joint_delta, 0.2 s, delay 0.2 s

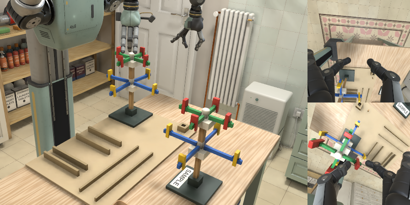R joints 140 12 -110 113 -65 41 -115, 416 -10 375, 3 -3 -100, 60 -80 4, 35, tips 0 -29 144, 23 101 130, 0 24 145, -23 100 131. L joints 147 54 -148 108 -75 26 -49, 479 404 295, -1 0 -100, 100 0 -1, 40, tips 0 30 145, 23 -103 129, 0 -28 147, -23 -99 132. Torso joints 820. Base. Camera 1214 -1026 795, -49 74 -46, 82 57 6

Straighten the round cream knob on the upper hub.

R491419547492525490515509t500497501i500501499m500506502r500502498 L499498502501501501503501t500500500i500500500m500500501r500496497 B500500500
